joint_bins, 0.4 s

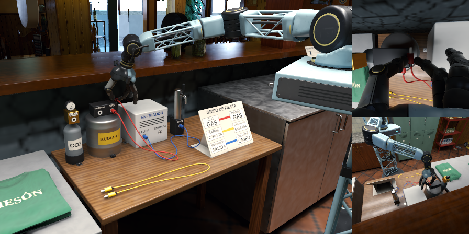R joints 33 90 76 77 77 -59 -18, 960 39 275, 38 3 -92, -36 -92 -17, 12, tips 0 -17 175, 30 95 176, 0 18 178, -30 95 176. Torso joints 775. Base. Camera -38 1040 716, 51 -78 -36, -83 -55 3

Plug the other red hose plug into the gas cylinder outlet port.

139 130 117 164 49 145 199 1 128 128 128 128 128 128 128 128 128 128 128 128 126 128 128 128
